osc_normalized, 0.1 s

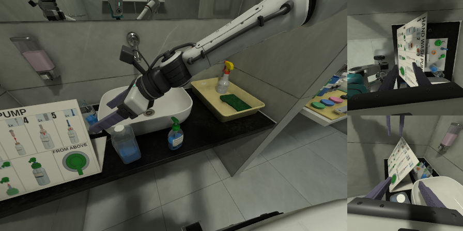R 461 114 223, 23 81 -54, 96 -27 0, 96. L 448 392 302, 0 0 -100, 99 17 0, 51. Base. Camera 150 -22 460, 72 -19 -67, -26 -97 0

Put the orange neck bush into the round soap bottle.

[0.000, 0.000, 0.000, 0.000, 0.000, 0.000, -0.50, 0.000, 0.000, 0.000, 0.000, 0.000, 0.000, 0.20, 0.173, 0.001, 0.022]
